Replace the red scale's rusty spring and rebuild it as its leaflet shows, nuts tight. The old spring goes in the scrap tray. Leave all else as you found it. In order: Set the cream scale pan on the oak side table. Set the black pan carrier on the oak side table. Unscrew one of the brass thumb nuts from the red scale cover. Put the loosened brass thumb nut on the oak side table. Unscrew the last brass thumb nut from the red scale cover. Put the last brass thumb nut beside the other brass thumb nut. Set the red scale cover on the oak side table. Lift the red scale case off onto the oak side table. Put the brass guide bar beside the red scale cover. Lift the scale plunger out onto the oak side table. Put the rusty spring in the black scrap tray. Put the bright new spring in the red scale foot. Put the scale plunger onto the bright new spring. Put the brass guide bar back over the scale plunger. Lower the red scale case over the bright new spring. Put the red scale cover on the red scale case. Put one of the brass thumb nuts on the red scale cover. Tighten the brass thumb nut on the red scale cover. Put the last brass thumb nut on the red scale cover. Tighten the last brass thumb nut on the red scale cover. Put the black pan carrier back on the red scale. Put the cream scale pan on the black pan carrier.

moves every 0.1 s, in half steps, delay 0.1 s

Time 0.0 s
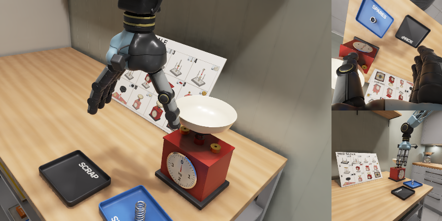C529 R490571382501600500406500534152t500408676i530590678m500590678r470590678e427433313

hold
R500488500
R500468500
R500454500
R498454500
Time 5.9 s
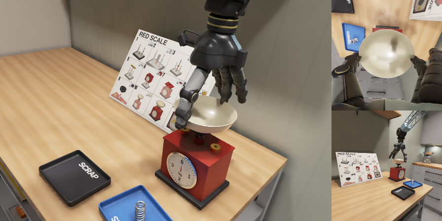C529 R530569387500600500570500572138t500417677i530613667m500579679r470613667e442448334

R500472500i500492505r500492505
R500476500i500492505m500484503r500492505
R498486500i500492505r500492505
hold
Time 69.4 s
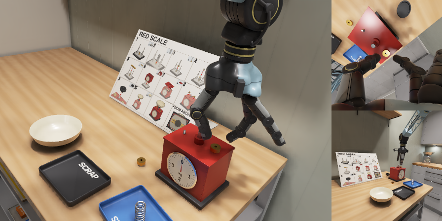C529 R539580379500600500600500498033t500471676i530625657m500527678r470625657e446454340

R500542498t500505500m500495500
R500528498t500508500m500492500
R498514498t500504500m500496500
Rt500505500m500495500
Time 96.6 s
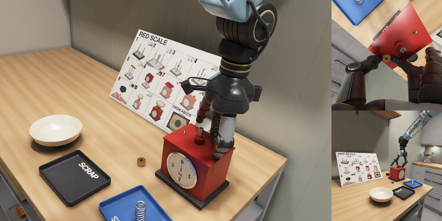C529 R539588379500600500502500600020t500477676i530609670m500520678r470608670e457457324

R500500500500542500500t500499500m500501500
R500500500500576500500t500497500m500502500
R500500500498596500500
R500498500498598500500
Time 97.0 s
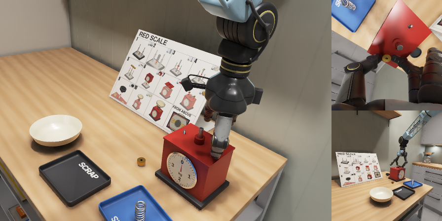C529 R539588379500600500529500596023t500475676i530612668m500522678r470610668e456457327

R500498500500598500500i500502498m500502500r500503498
R500498500500598500500i500507495r500508495
R500500498498600500500t500503500i500513489m500498500r500514489
R500500500498598500500t500505500m500496500
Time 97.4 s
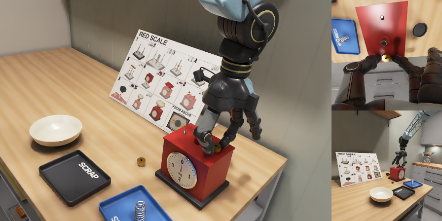C529 R539588379500600500584500554027t500473676i530613666m500524678r470613666e452456335

R500500500498586498500
R500500498500550498500t500501500m500499500
R500500500500504500500t500505498i500498502m500494498r500498502
R500500500500452500500t500510496i500493506m500486494r500493506
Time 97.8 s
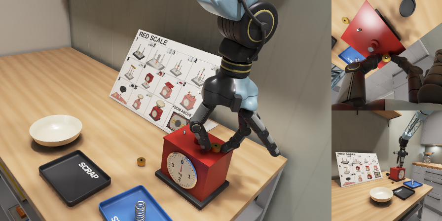C529 R539588378500600500600500499022t500475676i530624657m500521678r470624657e448457341

R500500502500416500500t500513495m500481492
R500498500502400500500i500492506r500492506e522498456
R500498500502398500500t500514495i500492506m500481493r500492506
R500498500500400500500i500492506r500492506
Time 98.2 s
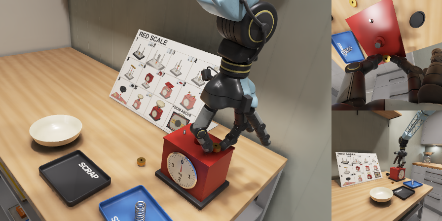C529 R539588379500600500589500546018t500477675i530617663m500518677r470617663e451456336

R498498500500400500500i500492505r500492505
R498498500500400502500i500492505r500492505
R498498500500400502500i500492505r500492505
R498500500500422500500t500506498i500499501m500490497r500499501
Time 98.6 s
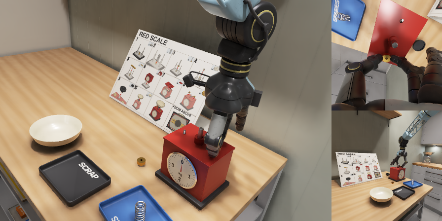C529 R539588379500600500536500593018t500478675i530608670m500519677r470607670e455457328

R500498500502462500500t500499500i500504497m500499500r500504497
Rm500500499
Rt500499500m500500499
R498500500498524500500t500499500i500502499
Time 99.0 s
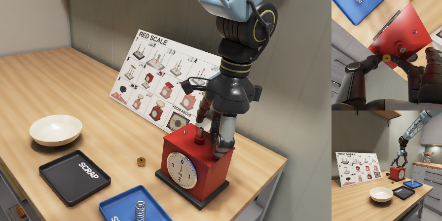C529 R539588379500600500502500600021t500476675i530608669m500520678r470608670e457457324

R500500500498560500500t500499500m500501500r500501500
R500500500500588500500t500498500m500501500
R500500500500598500500
R500500498500600500500
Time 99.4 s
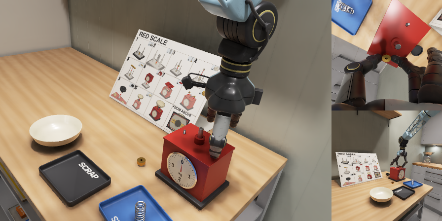C529 R539588379500600500537500593023t500475676i530610668m500521677r470610668e455457328

R500500500498600500500
R500498498498598500500t500501500i500515489m500501501r500515488e485498532
R500498500498598500500t500504500m500497501
R500500500500596498500
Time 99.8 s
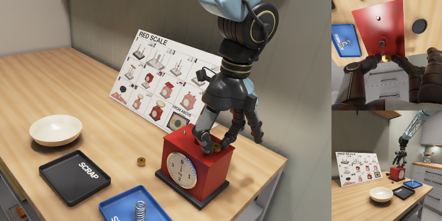C529 R539588379500600500593500538025t500474676i530617663m500523678r470616664e451456337

R500502500500570498500t500501500m500498500r500504496
Rt500505498i500500499m500493497r500498502
R502500498500476500500t500510496i500496503m500485493r500493506
R500498500500430500500t500513495i500493506m500481492r500493506
